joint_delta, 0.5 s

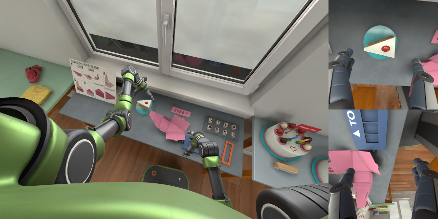R joints -17 -28 120 5 -48 -157, 343 -85 126, 0 34 -94, -100 0 0, 126, tips 0 -75 145, 12 74 147, -12 74 147. L joints 14 30 61 38 -105 74, 620 286 155, 0 0 -100, -14 -99 0, 126, tips 0 75 146, 12 -74 147, -12 -74 147. Torso joints 751. Base. Camera 97 15 960, 48 10 -87, 21 -98 0

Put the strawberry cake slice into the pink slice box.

Rt500500500i500501500m500500500 L506497494509547542500t500500500i500500500m500500500 B500500500
